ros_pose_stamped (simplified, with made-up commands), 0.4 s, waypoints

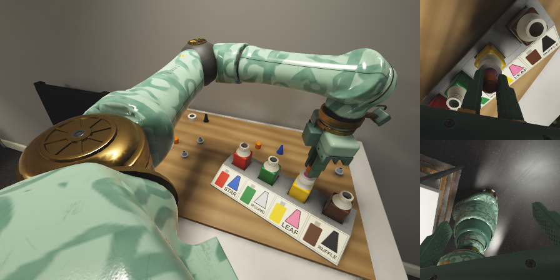R 364 -320 267, 0 1 -100, -22 -98 -1, 110. L 449 232 152, 1 0 -100, -54 -84 -1, 18. Base. Head 63 42. Camera 110 74 498, 34 66 -67, 89 -45 0
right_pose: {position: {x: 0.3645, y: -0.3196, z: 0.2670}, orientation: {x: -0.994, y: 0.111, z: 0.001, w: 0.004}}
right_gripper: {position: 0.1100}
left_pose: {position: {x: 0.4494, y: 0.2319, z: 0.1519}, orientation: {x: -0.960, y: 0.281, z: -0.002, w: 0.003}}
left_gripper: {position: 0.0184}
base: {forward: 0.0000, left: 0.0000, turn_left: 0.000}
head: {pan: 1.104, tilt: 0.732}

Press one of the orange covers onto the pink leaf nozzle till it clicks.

right_pose: {position: {x: 0.3659, y: -0.3196, z: 0.2681}, orientation: {x: -0.994, y: 0.111, z: 0.001, w: 0.003}}
left_pose: {position: {x: 0.4494, y: 0.2319, z: 0.1579}, orientation: {x: -0.960, y: 0.281, z: 0.004, w: 0.001}}
left_gripper: {position: 0.0005}
base: {forward: 0.0003, left: 0.0000, turn_left: -0.001}
head: {pan: 1.093, tilt: 0.730}
